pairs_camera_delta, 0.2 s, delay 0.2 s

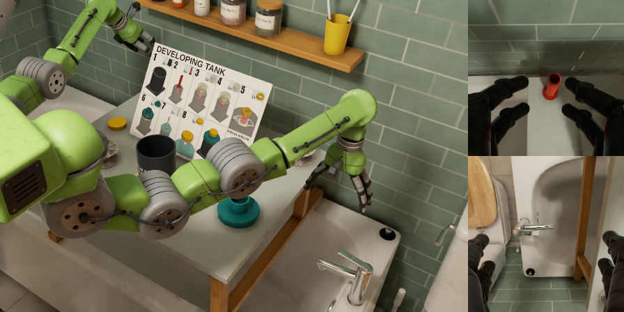R 258 92 1246, -5 78 62, -85 -36 39, 126, tips 18 -74 147, 18 74 147, -18 74 147, -18 -74 147. L -299 -363 1672, 34 30 89, 81 39 -44, 41, tips 18 29 147, 18 -28 147, -18 -28 147, -18 28 147. Base. Camera 973, 5 -78 -62

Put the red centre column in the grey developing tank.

R: position x=+0 y=+0 z=+0 | L: position x=+39 y=-13 z=+33 rotation rx=+9.6 ry=+1.0 rz=-6.1 thumb thumb_x=+0 thumb_y=+0 thumb_z=+0 index index_x=+0 index_y=+0 index_z=+0 middle middle_x=+0 middle_y=+0 middle_z=+0 ring ring_x=+0 ring_y=+0 ring_z=+0 | base forward=+0 left=+0 turn_left=+0.0
